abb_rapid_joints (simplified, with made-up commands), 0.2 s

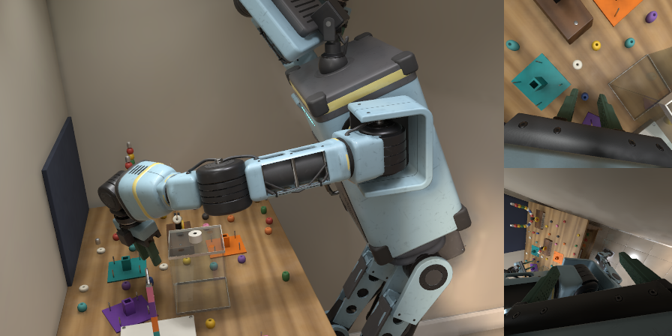R joints 162 -2 26 126 24 110 79, 31 -380 483, 35 0 -94, -77 -57 -28, 110. L joints 108 16 -102 61 -71 79 84, 570 91 77, -20 -18 -96, -67 74 0, 37. Torso joints 451. Base. Camera 388 1282 765, -7 -93 -37, -99 10 -6
T_ROB_R: MoveAbsJ [161.8,-1.7,26.4,125.6,23.5,109.9,79.1], v10, fine, tool0;
T_ROB_R: g_MoveTo 110.0;
T_ROB_L: MoveAbsJ [108.0,16.2,-102.2,60.8,-70.7,78.6,83.5], v10, fine, tool0;
T_ROB_L: g_MoveTo 36.8;
Set_torso [451.4];
Set_base [0.0,0.0,0.0];

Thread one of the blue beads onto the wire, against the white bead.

T_ROB_R: MoveAbsJ [162.3,-1.6,26.3,125.1,23.4,110.2,79.1], v10, fine, tool0;
T_ROB_L: MoveAbsJ [107.4,15.8,-104.8,58.8,-69.7,76.2,81.1], v150, fine, tool0;
Set_torso [449.4];
Set_base [-0.2,0.0,0.0];
